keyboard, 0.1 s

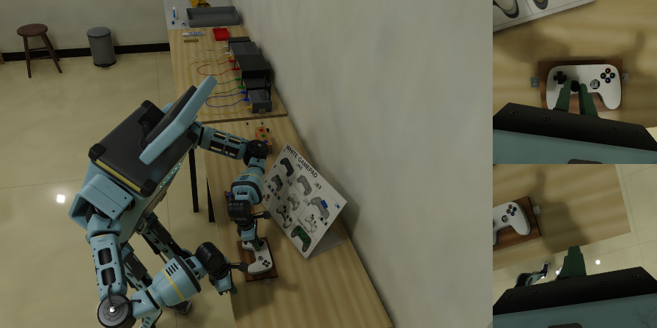R -18 1241 809, 35 93 4, 12 0 -99, 0. L 71 1304 1058, 35 94 -4, -6 -2 -100, 16. Base. Camera 1364, 1 64 77, 100 -2 0

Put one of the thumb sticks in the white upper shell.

L> f2 x7
